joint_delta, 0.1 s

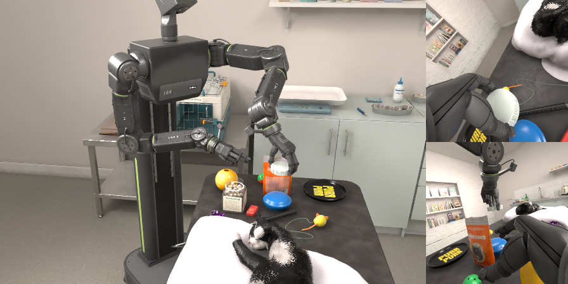R joints -11 1 -46 109 -65 -38 113, 421 87 114, 59 64 -48, 80 -49 33, 67, tips 13 0 104, 20 81 107, 5 79 105, -8 33 55, -18 33 50. L joints 95 14 -116 76 61 -61 89, 641 54 171, 0 0 -100, -98 -22 0, 60, tips 13 -1 105, 20 -73 106, 6 -74 106, -8 -36 47, -18 -35 43. Torso joints 837. Camera 1470 -837 783, -74 55 -40, 60 80 -1

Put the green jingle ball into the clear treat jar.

R565445461447643345377501t500499500i500503499m500500501r499500500l500501499 L500499500500500500500485t502482500i499508500m500510499r500500500l500500501
